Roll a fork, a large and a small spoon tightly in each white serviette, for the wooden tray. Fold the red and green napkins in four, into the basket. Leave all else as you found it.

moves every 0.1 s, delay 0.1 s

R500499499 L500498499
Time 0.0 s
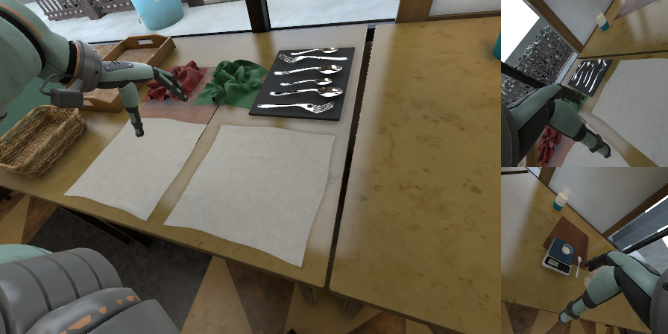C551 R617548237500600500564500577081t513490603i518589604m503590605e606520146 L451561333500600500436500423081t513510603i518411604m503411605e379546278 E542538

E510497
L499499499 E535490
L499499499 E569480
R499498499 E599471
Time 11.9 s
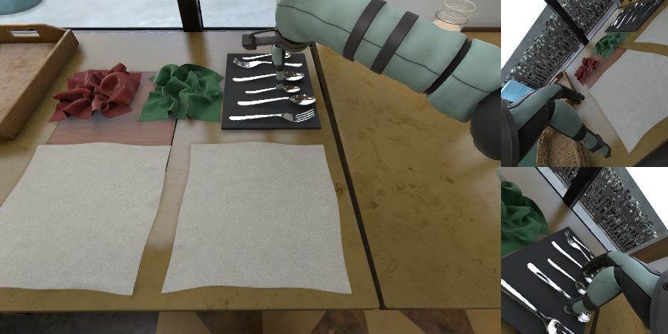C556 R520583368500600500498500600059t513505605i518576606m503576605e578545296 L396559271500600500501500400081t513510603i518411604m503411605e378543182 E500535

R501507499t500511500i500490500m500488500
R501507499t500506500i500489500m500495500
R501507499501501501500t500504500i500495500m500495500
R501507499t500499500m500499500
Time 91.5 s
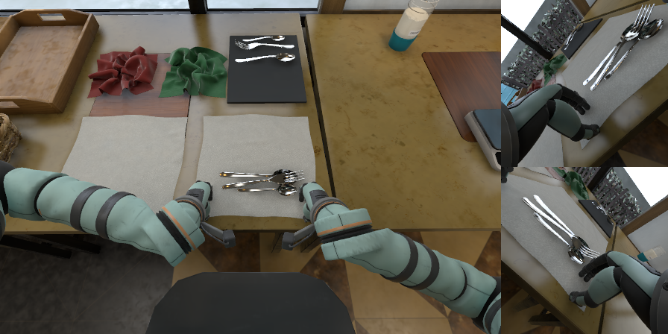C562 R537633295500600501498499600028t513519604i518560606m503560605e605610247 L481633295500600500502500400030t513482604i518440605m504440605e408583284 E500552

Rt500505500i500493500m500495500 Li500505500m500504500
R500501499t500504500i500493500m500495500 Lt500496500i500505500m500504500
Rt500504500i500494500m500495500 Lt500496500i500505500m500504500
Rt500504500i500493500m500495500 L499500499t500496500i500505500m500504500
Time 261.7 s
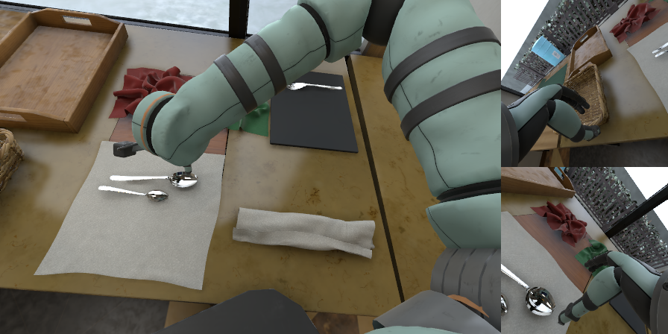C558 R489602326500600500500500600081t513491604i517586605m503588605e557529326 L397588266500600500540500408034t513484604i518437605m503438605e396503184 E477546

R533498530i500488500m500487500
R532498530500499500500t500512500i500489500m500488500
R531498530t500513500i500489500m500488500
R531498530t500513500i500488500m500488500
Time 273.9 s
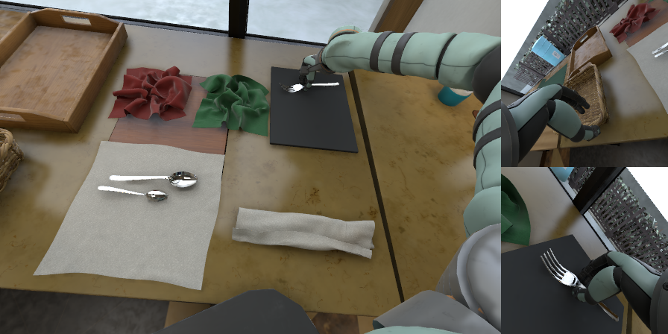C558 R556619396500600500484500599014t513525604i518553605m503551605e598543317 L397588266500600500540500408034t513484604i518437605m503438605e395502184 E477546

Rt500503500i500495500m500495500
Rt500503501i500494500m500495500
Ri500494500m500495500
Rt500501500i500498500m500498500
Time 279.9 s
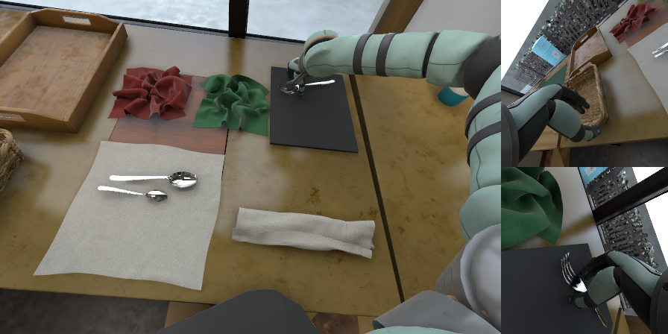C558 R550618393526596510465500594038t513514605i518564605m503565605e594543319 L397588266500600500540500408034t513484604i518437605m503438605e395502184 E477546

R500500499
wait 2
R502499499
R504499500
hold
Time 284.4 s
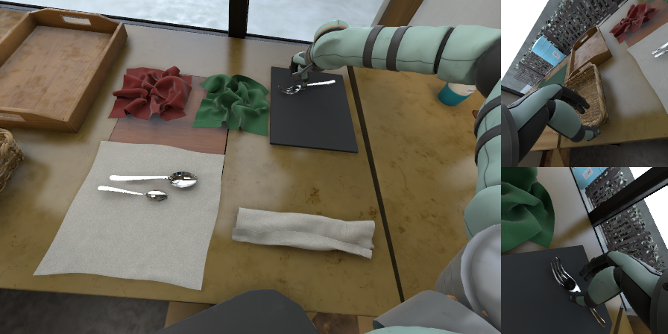C559 R551615393516599506465500594035t513516605i518563605m503563605e597541318 L397588266500600500540500408034t513484604i518437605m503438605e395502183 E477546

R501500499498500505500
R501500499499500504500
hold
hold
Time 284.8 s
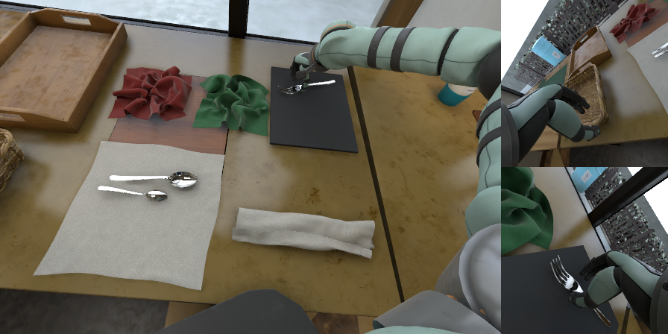C559 R551615393510599504465500594036t513515605i518563605m503563605e598541317 L397588266500600500540500408034t513484604i518437605m503438605e395502183 E477546

R501502498
R501507497
R500507498
R500505499
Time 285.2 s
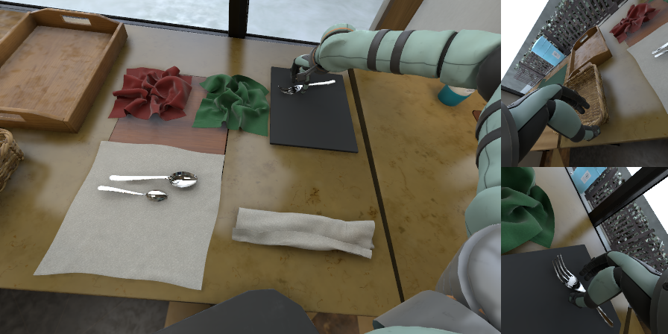C559 R551618393510599504465500594036t513515605i518563605m503563605e598543317 L397588266500600500540500408034t513484604i518437605m503438605e395502184 E477546

hold
hold
Rt500504500i500498500m500497500
Rt500506500i500495500m500495500
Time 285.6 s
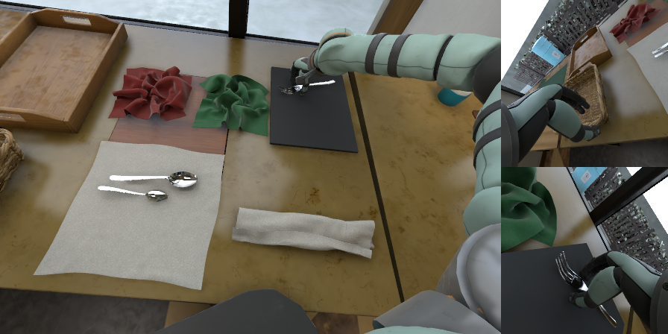C558 R551619393510599504465500594035t513516605i518563605m503563605e598543318 L397588266500600500540500408034t513484604i518437605m503438605e395502184 E477546

Rm500495500
Rt500505500i500495500m500495500
Rt500504500i500495500m500495500
Rt500504500i500495500m500495500
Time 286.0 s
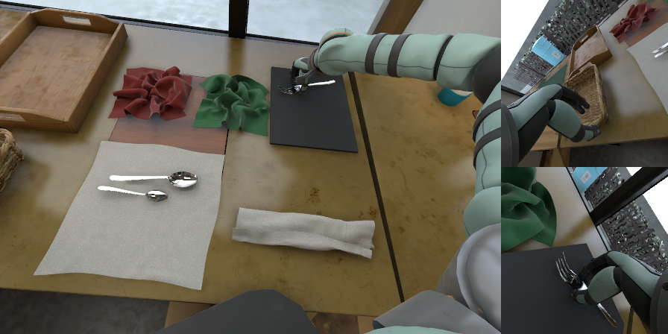C558 R551619393510599504465500594023t513522605i518559605m503556605e598543317 L397588266500600500540500408034t513484604i518437605m503438605e395502184 E477546

Rt500504500i500495500m500495500
Rt500504500i500494500m500495500
Rt500499500i500494500m500499500
Rt500503499i500497499m500499499
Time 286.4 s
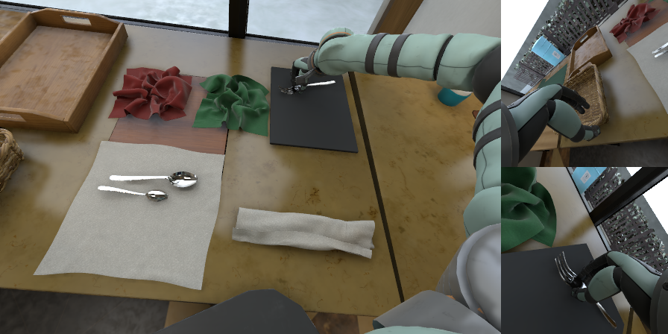C558 R551618393510599504465500594018t513524605i518556606m503553606e598543318 L397588266500600500540500408034t513484604i518437605m503438605e395502184 E477546

Rt501508498i500496498m500498499
Rt501512497i500495498m500497499
Ri500494498
hold
Rm500496498
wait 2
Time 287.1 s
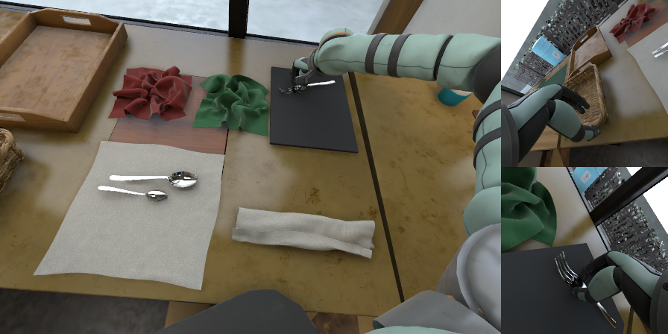C558 R551619393510599504465500594016t513525604i518556605m503552605e598543317 L397588266500600500540500408034t513484604i518437605m503438605e395502184 E477546

R500497499
R500495499
R500493499t501508498m501498500
R500491499t501506498i500495499
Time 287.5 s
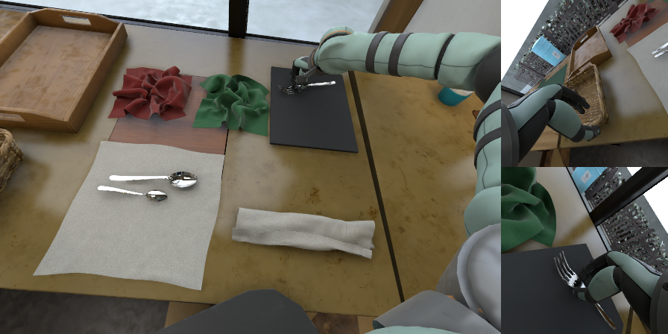C559 R551617393510599504465500594011t513529604i518554605m503550604e598542317 L397588266500600500540500408034t513484604i518437605m503438605e395502183 E477546

R501492499
R501492499t500502500i500498500
R500492499t500502500i500498500m500499500
R500493499t499495502i500502501
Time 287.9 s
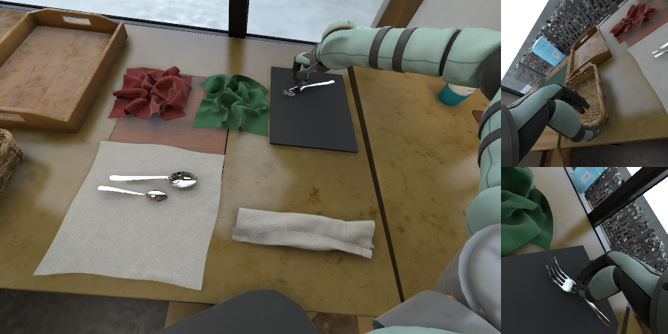C559 R551614393510599504465500594005t514533603i518550604m504550605e598541317 L397588266500600500540500408034t513484604i518437605m503438605e395502183 E477546

R501495498t499499501i500499501m500496500
Rt499500501i500498501
Rt500503501m500496501
Rt500503500i500495500m500496500
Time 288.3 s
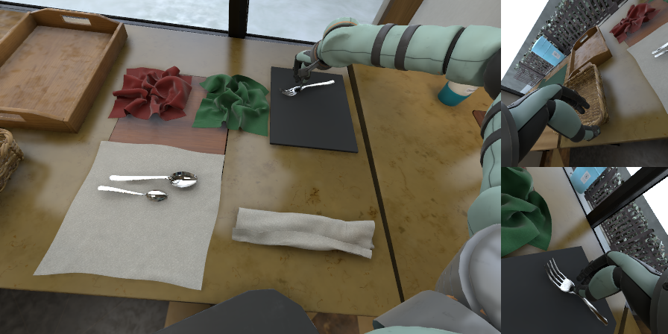C559 R551613393510599504465500594003t513531604i518549605m504546605e599540317 L397588266500600500540500408034t513484604i518437605m503438605e395502184 E477546

Rt500501500i500498500m499500500
R503498499500499501500t500491500i500507500m500510500
R506499500499499502500t500489500i500510500m500513500
R508499501499499503500m500510500
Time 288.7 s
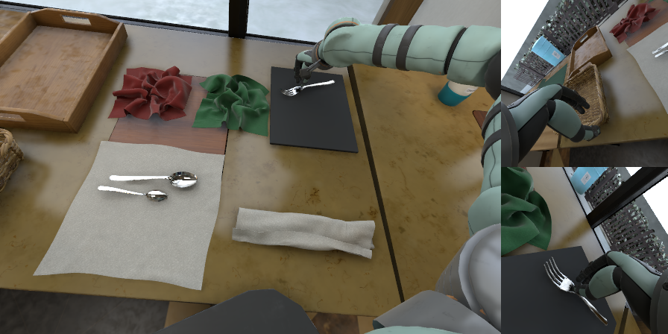C559 R552613393509600503464500593013t513527604i518552605m504552605e600541316 L397588266500600500540500408034t513484604i518437605m503438605e395502183 E477546

R508499501499498503500
R508499500499498503500
R508499500499498503500
R506500501
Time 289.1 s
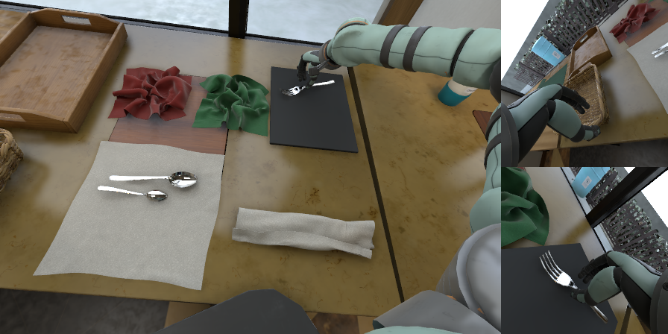C559 R556614394504600501461500592022t513522604i518556605m503557605e601541315 L397588266500600500540500408034t513484604i518437605m503438605e395502183 E477546

R504503500
R502505500
R502505500
R502503500
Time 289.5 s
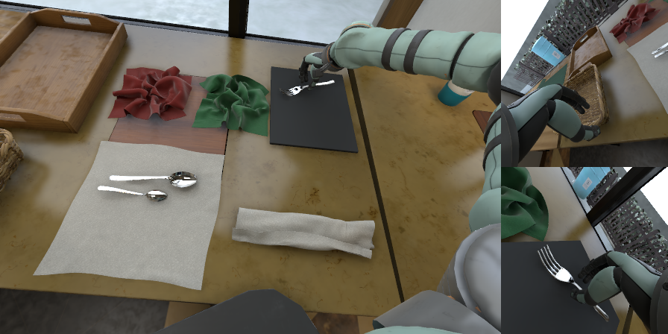C559 R557616394504600501461500592022t513522604i518556605m503557605e601542315 L397588266500600500540500408034t513484604i518437605m503438605e395502183 E477546

R502502499
R501502498
R500502499
R499501499500500501500
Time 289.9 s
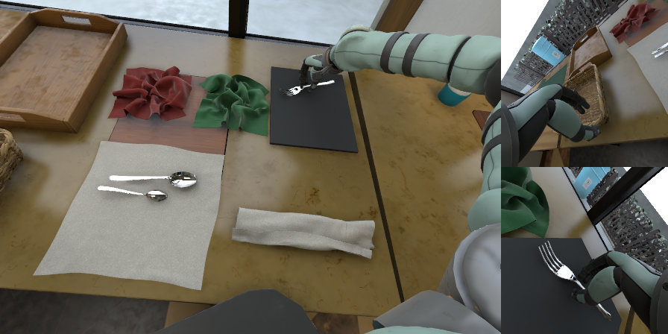C559 R557618394504600501461500592022t513522604i518556605m503557605e601543315 L397588266500600500540500408034t513484604i518437605m503438605e395502184 E477546

hold
hold
hold
R500497499
hold
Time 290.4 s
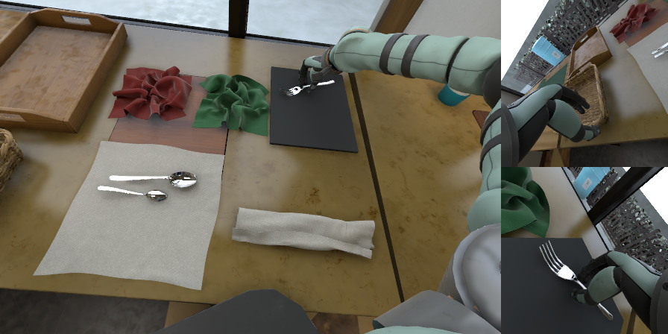C559 R557618394503600501461500592022t513522604i518556605m503557605e601544315 L397588266500600500540500408034t513484604i518437605m503438605e395502183 E477546

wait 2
Rt500505500i500495500m500495500
hold
Ri500494500m500495500
Rt500504500i500494500m500495500
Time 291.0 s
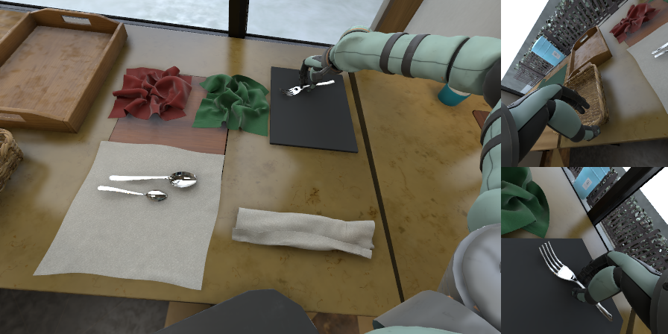C559 R557618394503600501461500592014t513526604i518552606m503553605e601543315 L397588266500600500540500408034t513484604i518437605m503438605e395502183 E477546

Rt500503500i500494500m500495500
Rt500504500i500494500m500495500
Rt500504500i500494500m500495500
Rt499500500i500495499m500495500
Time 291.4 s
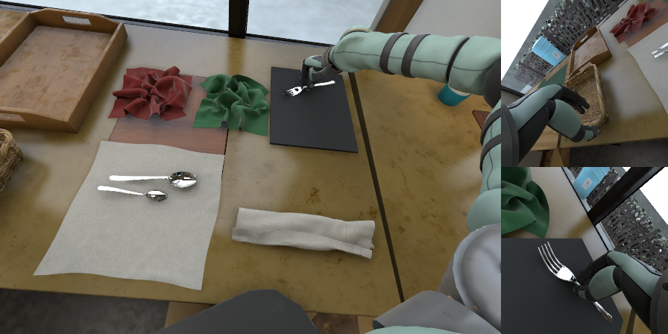C559 R557618394503600501461500592005t513529604i518546606m503547605e601543315 L397588266500600500540500408034t513484604i518437605m503438605e395502183 E477546

Rt500502499m500499499
Rt500507498i499495498m500499499
Rt501512496i499494497m500499498
hold
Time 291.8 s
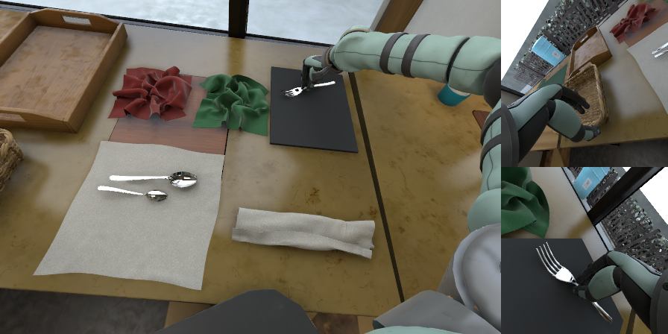C559 R557618394503600501461500592003t513529605i518544606m503546605e601543315 L397588266500600500540500408034t513484604i518437605m503438605e395502183 E477546

Rm500497499
hold
Ri500493498
hold
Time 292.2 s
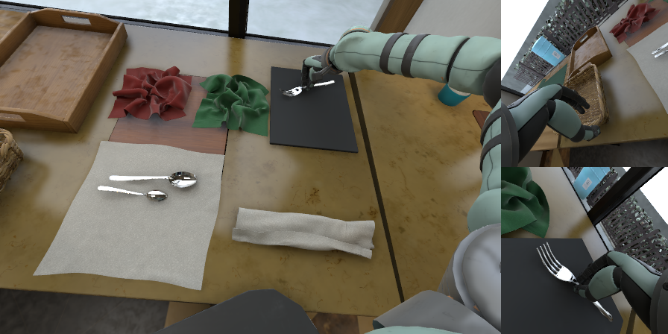C559 R557618394503600501461500592003t513530604i518545605m503546605e601543315 L397588266500600500540500408034t513484604i518437605m503438605e395502183 E477546

hold
R501496499
R501494499
R500493499
